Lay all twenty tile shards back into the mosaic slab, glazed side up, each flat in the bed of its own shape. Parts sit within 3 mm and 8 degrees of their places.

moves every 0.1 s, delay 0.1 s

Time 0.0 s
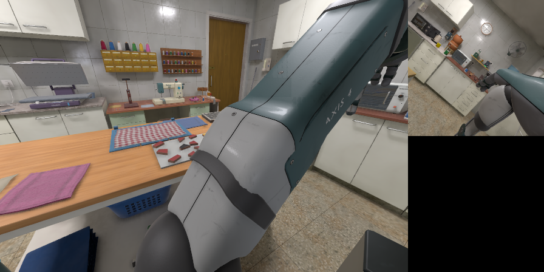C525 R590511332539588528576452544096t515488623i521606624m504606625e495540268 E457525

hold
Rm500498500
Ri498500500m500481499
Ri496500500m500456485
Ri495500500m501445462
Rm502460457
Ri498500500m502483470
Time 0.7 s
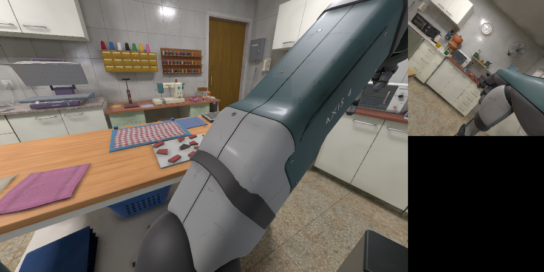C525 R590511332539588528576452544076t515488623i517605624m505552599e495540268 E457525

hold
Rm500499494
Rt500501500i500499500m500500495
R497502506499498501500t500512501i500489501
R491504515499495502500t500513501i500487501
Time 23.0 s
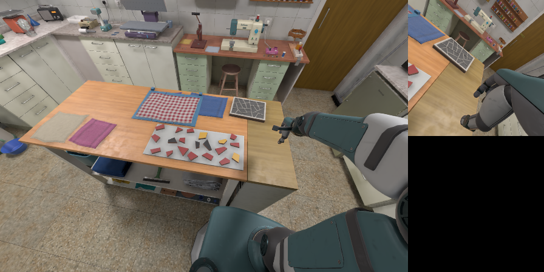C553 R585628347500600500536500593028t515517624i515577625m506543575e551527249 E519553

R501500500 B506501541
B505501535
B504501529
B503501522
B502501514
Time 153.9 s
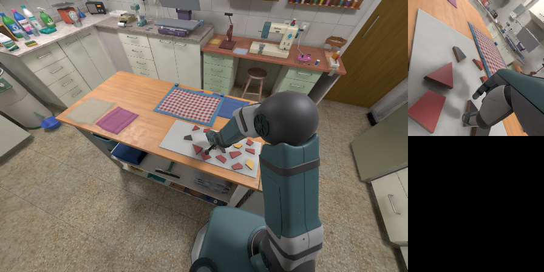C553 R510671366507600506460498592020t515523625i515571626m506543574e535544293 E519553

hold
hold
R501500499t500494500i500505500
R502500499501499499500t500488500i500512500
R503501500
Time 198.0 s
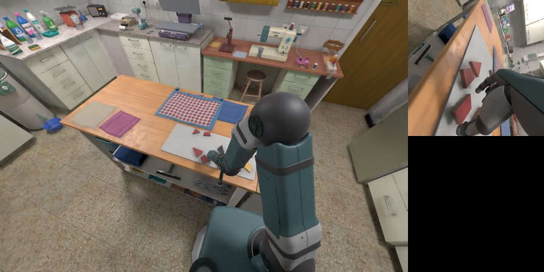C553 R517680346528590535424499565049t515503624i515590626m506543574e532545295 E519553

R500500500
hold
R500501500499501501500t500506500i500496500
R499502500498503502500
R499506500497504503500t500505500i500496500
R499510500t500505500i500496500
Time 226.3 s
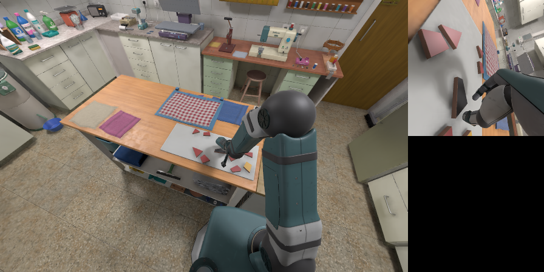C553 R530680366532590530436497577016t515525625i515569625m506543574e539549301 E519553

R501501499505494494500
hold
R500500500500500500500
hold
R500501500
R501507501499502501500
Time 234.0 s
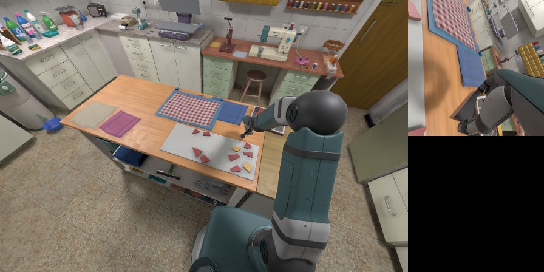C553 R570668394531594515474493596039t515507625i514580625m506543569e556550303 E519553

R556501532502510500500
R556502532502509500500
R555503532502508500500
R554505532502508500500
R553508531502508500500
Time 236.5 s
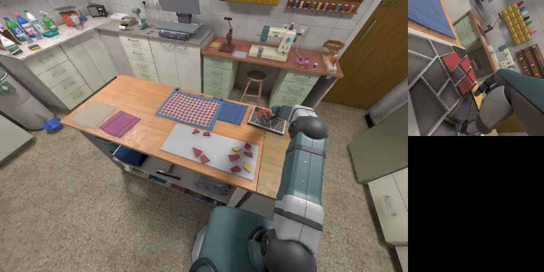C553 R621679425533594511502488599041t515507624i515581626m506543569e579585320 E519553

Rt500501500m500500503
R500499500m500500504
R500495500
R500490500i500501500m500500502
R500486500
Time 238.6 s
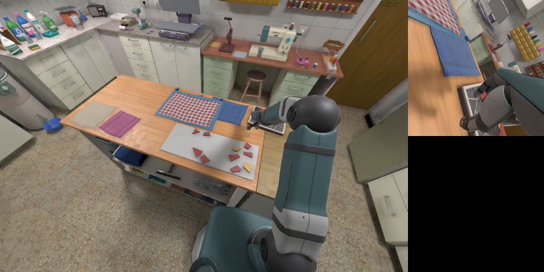C553 R578670403525596512487491599031t515514625i515578626m506543574e561557309 E519553

R443500473498492503500t500504500i500496500m500500499
R443500473498491502500t500501500i500502500m500500501
R442500473497491502500
R442500473497491502500t500499500i500502500
R442500473498491502500
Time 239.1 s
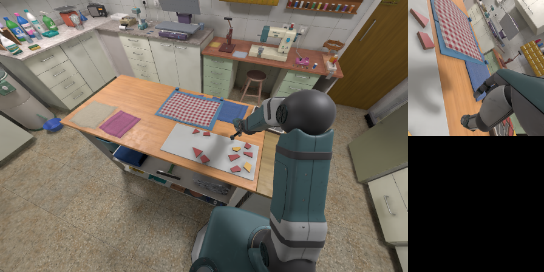C553 R547670388520597513473493596027t515518624i515576625m506543574e549549302 E519553

R442501472498490502500
R442501472498490502500
R442502473498489502500
R442503473497489502500
R442506472497489501500
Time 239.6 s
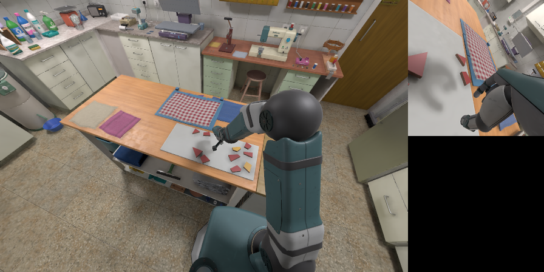C553 R517671373515598513455495589028t515517624i515577625m506544574e537546296 E519553

R444508473498489501500
R451510476498490501500
R458510480498492501500
R469511485499494501500
R480510490499497501500
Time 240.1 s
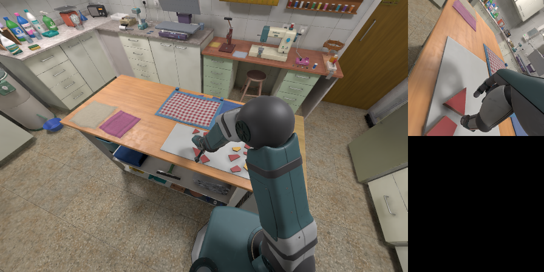C553 R491675360511599511439498579028t515517624i515577625m506544574e525547294 E519553

R489506495
hold
hold
hold
hold
R500506500
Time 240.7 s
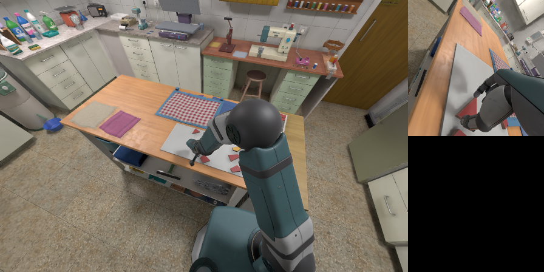C553 R485678357510599510437498578028t515517624i515577625m506544574e522549295 E519553

R501512500
R501514500
R501512500
R501507503498505503500
R501502506496512507500
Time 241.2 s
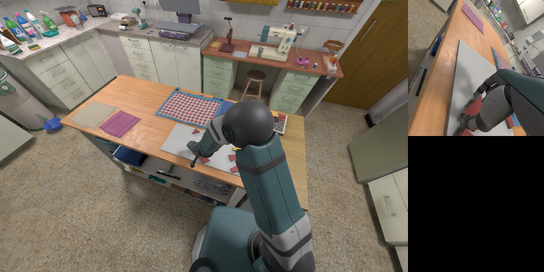C553 R486683357510599510437498578028t515517624i515577625m506544574e520552298 E519553

R501500508494518511500
R502500508492523514500
R504500508492526517500
R505500507494526519500
R505501506496526520500
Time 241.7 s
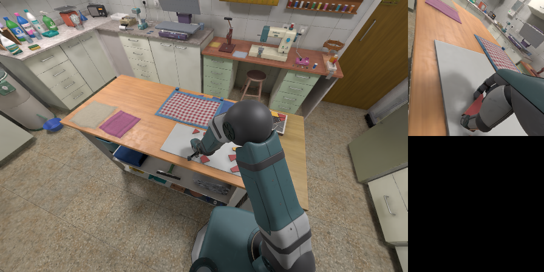C553 R485684360492600499463498593028t515517624i515577625m506544574e522554300 E519553

R506501506498525521500
R506501505500522520500
R506502503501518518500
R505502502502514515500
R503501501502509510500
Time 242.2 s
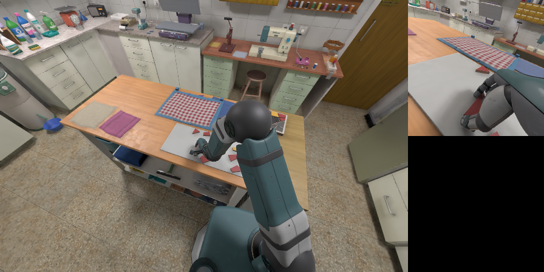C553 R487684364454589507512498599028t515517624i515577625m506544574e523557304 E519553

R501500500500502502500
R499497500499496495500
R499490500499495495500
R500484500500498497500
R500488500500499499500
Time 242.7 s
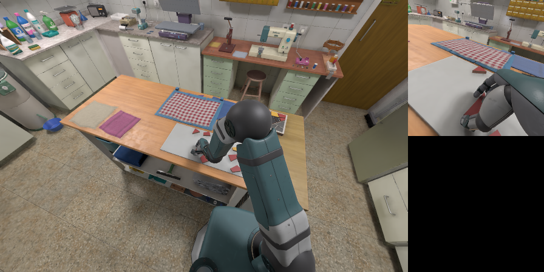C553 R487683364451587509515498599028t516517624i515577625m506544574e523556303 E519553

hold
R500500500
hold
Rt500494500i500506500
Rt500483500i500517500
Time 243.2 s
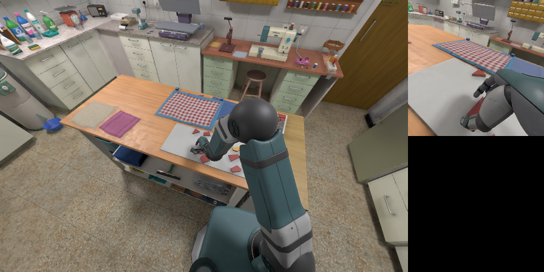C553 R487680364452587509515498599028t516517624i515577625m506544574e524554301 E519553

R501500501500499498500
R502500502500498497500
R503500503499497496500
R504500503499496494500
R504500504499496494500
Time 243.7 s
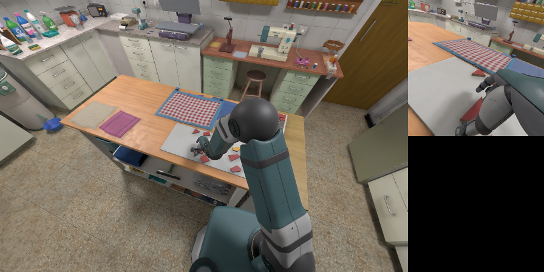C553 R488680365455589507512498599053t516500624i515593625m506544574e525553301 E519553

R504500504500496494500
R505500504500495494500
R505500504500496495500
R504500503500497496500
R503500502499497497500
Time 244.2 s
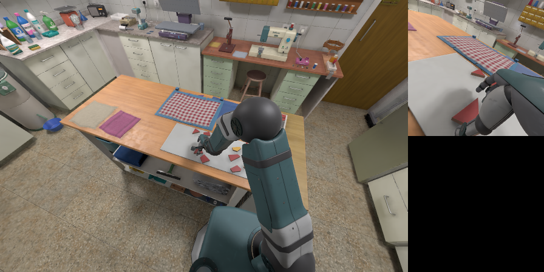C553 R491680367465594503503498600054t516500624i515594625m506544574e526553301 E519553

R501500502500498498500
R501500501500499499500
hold
hold
hold
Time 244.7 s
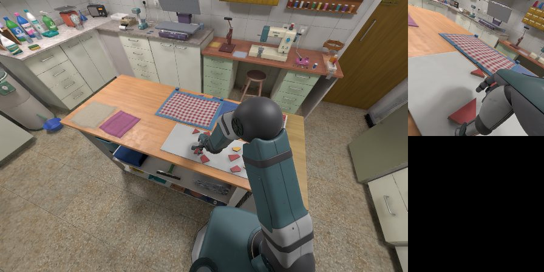C553 R491680367468595502500498600054t516500624i515594625m506544574e526553302 E519553

R502502501500502502500t500506500i500495500
R503506501500503503500
R502509500500502502500t500506500i500495500
R501510500t500505500i500495500
R501507500t500505500i500495500
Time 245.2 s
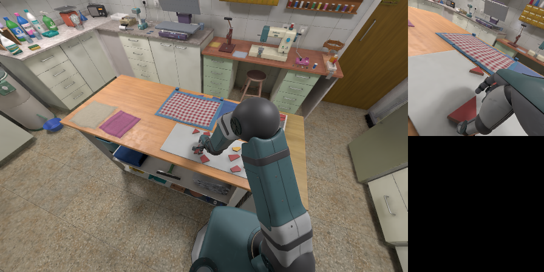C553 R492683368466594503504498600045t516506624i515588625m506544574e526555303 E519553

R500502500500500500500t500501500i500499500
R500500500t500504500i500497500m500500499
Rm500500497
Rt500505500i500496500
R500499500i500496500m500500497
R500491500m500500497
R500485500
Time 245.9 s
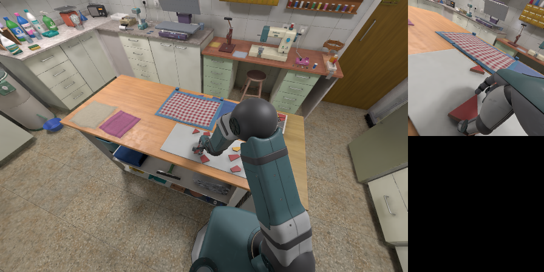C553 R492684368466594503504498600042t516508624i515586625m506544571e526556304 E519553

R501488500m500500498
R501495500
R500499500
hold
R501499500
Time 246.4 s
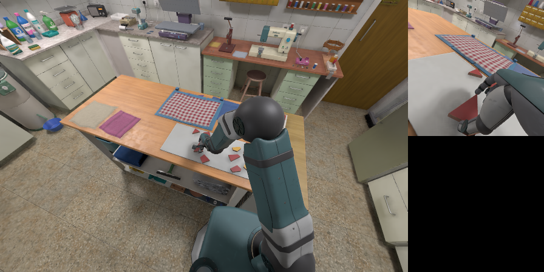C553 R492680368466594503504498600042t515508624i515586625m506544568e527553301 E519553

R507493502500502500500
R516486505500503500500
R531482509501506500500
R544481514501509500500
R552484517501511499500
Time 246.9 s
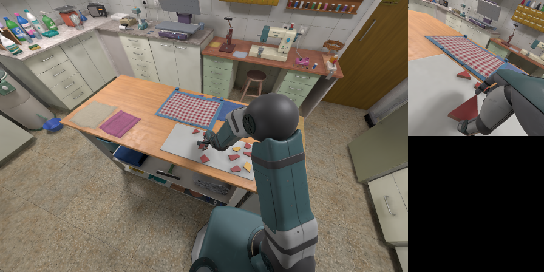C553 R502674371466594506511497599042t515508624i515586625m506544568e531549299 E519553

R557488519501511499500
R559491520502512499500
R560494519502512499500
R561497519501511499500
R561498520501511498500
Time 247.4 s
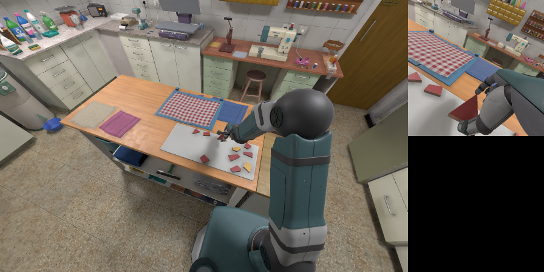C553 R532668381470594515532495595042t515508624i515586625m506544568e544546298 E519553

R561499520501511498500
R562500519502511499500
R562500519502510498500
R561500519501510498500
R561500519501510498500
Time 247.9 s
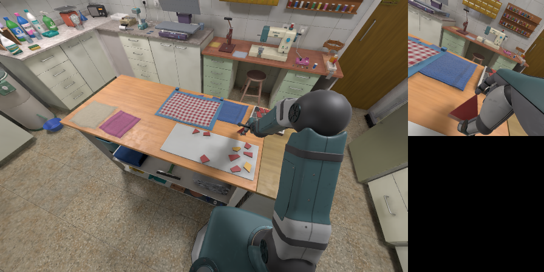C553 R564668392476594523550492586042t515508624i515586625m506544568e557550302 E519553

R561500519501509498500
R561501519501509498500
R561501519502508498500
R561502519502508498500
R561504519501508498500
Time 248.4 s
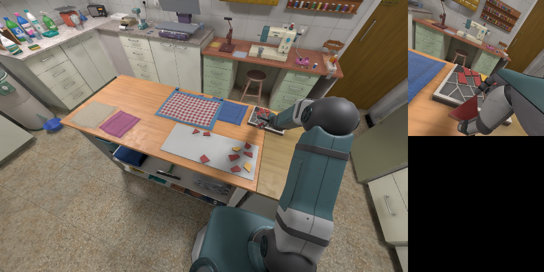C553 R593668402481594527562490578042t515508624i515586625m506544568e569557307 E519553

R560506519501507498500
R558508519501506498500
R551509516501505498500
R543509513501504498500
R531509509501503499500
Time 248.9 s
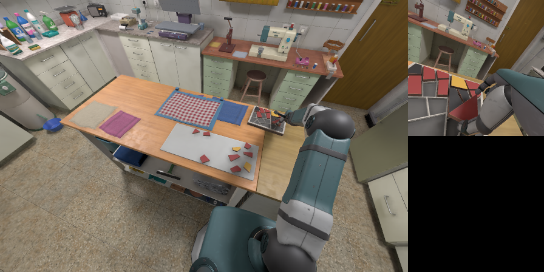C553 R623672412487595530570487570042t515508624i515586625m506544568e582571312 E519553

R520509506501502499500
R510506503
hold
hold
hold
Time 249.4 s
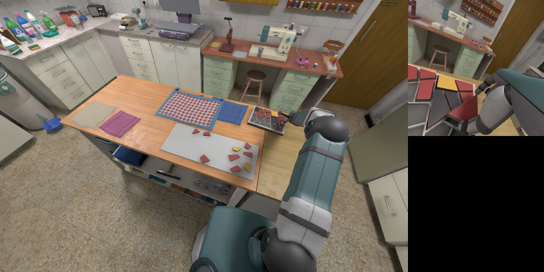C553 R633676415490594531572485568042t515508624i515586625m506544568e587579314 E519553

R500506500499499499500t499504500
R500511500t499503500i500497500m500500501
R500509500
R500503500t500502500m500500502
R500500500t501502500
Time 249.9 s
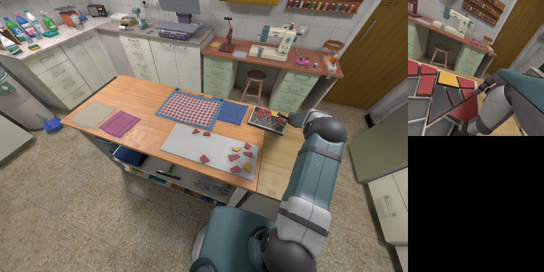C553 R633679415490595530571485568042t515508624i515586625m506544569e587581315 E519553

Ri501498500
Ri500498500
Rt500501500i500499500
Rt499499500i499501500
Rt500497500i500503500
Rt500496500i500504500
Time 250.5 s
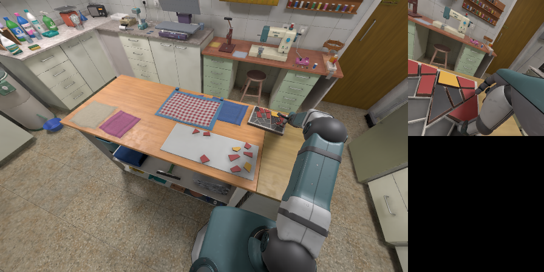C553 R633679415490595530571485568044t515506624i515587625m506544570e587581315 E519553

Rt500497500m500500501
Rm500500502
Rm500500503
R500499500
R500494500m500500502
R500489500
R500486500
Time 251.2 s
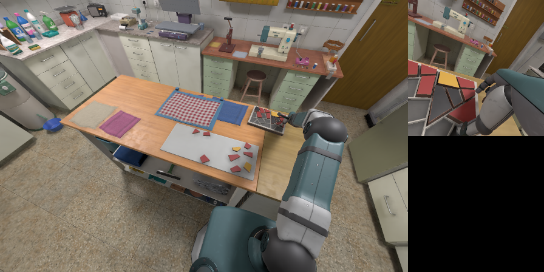C553 R633678415490595530571485568049t515503624i515591625m506544573e587581315 E519553

R500486500
R500491500
hold
hold
hold
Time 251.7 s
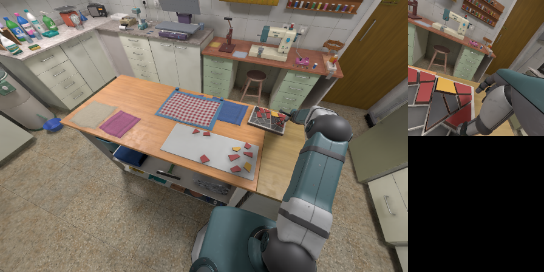C553 R633673415490595530571485568049t515503624i515591625m506544574e586577313 E519553

R488498499499497499500t500513500i500487500
R474497498498495499500
R459496496497492499500t500512500i500488500
R447497496497490498500t500510500i500488500
R440497495496488498500t500509500i500488500
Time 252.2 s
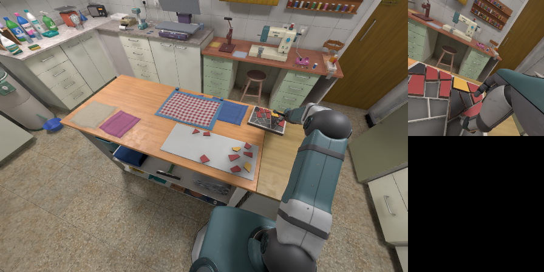C553 R620671414489596527565486575029t515516624i515577625m506544574e582573313 E519553

R436498495496487498500t500508500i500495500
R434498495496487498500t500498500i500499500
R434499495497487498500t501502499i501495499m500500499
R434499496497486498500t500504500i500497500m500500501
R433499496497486498500t500504500
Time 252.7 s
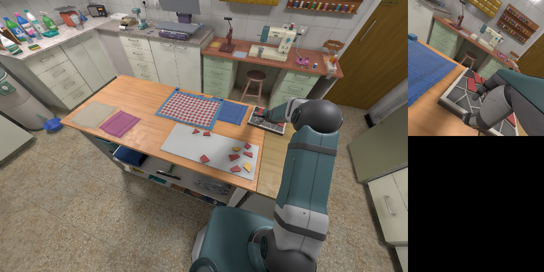C553 R586671411489598518544489589017t515523624i515567625m506543574e568563312 E519553

R433500495497486498500t500503500m500500501
R433500495497485497500t500502499i500496499m500500499
R433500495497485497500t500499500i500499500m500500499
R433500495497485497500t500502500i500496499m500500499
R433500494498485497500m500500497
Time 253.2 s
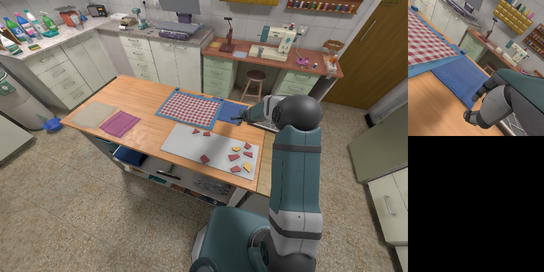C553 R551671408490599510517492598012t515527624i515565625m506543574e554559311 E519553

R433500494498485497500t500503500
R434502494498485497500t500499501i500503501m500500502
R433504495499485497500m500500502
R433507494499485497500t500499500m500500502
R436509494499486498500
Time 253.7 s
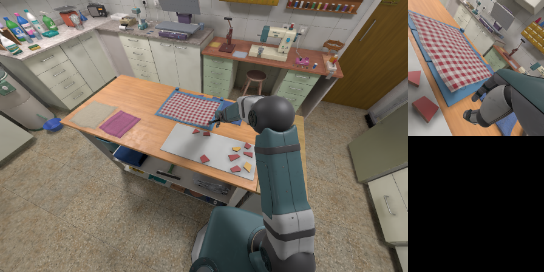C553 R516672405495600505488495599012t515527625i515565625m507543574e539560311 E519553

R443512494499488498500
R452514495500489498500
R466514496500492499500
R479512497500496500500
R489507498500498500500
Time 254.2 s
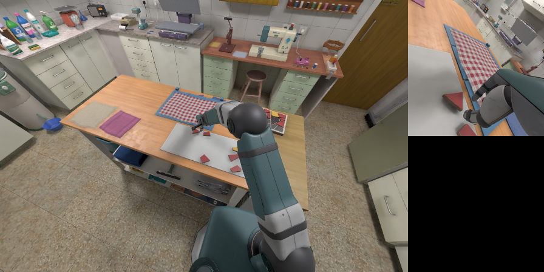C553 R492679402498600502469497595012t515528624i515566626m507543574e527567313 E519553

hold
hold
R500500500
R500501500
R501508501
R500514501
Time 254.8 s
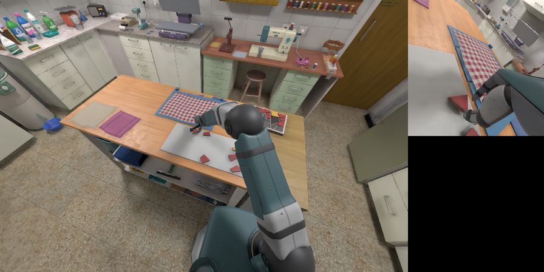C553 R490680402498600503468497595012t515528624i515566626m507543574e525568314 E519553

R497511502501495497500
R493503503503489493500
R493500501506482489500
R493500500509478485500
R493500500511476484500
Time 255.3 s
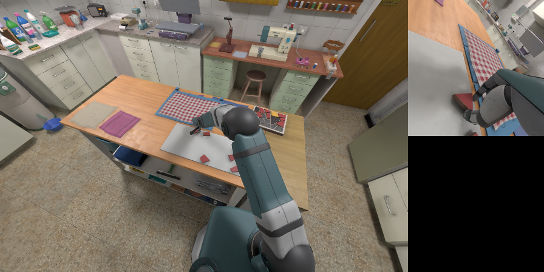C553 R488684403508599508454497588012t515528624i515566626m507543574e523572315 E519553

R493501499513476484500
R494501498514478486500
R495501497514481488500
R496501498511486491500
R498501498508492494500
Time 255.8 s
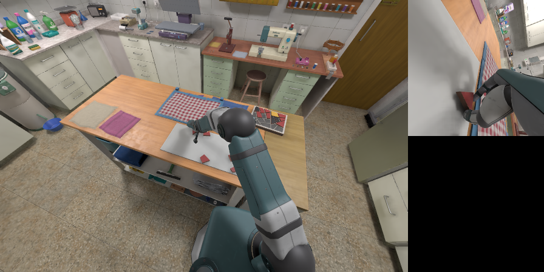C553 R486684404525589538421497561012t515528624i515566626m507543574e521572314 E519553

R500500499502498499500
R501497501496504503500
R501490501496505503500
R501484500498502501500
R501488499499501500500
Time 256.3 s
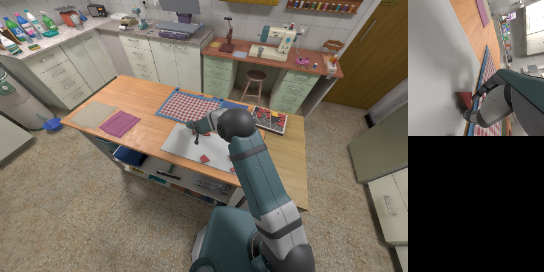C553 R485682404526588541419496558012t515528624i515566626m507543574e521570313 E519553

hold
R500500501
R500500501500500500500
R500500500499501501500t500496500i500504500
R500499500494507505500
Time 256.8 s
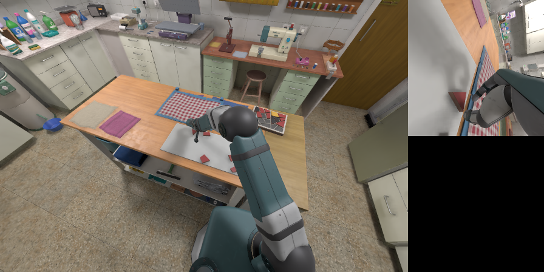C553 R485679404526588540419497559012t515528624i515566626m507543574e521569312 E519553

R500499501488515510500
R501499501484524517500
R501499501483532522500
R502500500484536525500
R503501498487537527500
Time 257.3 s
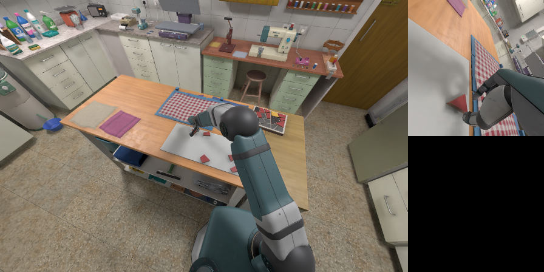C553 R485679403512599513445496583017t515524624i515570626m507543574e522569313 E519553

R503500497492538529500
R504501495496536531500
R504502494500533531500
R503503494503528530500
R502503495505521525500
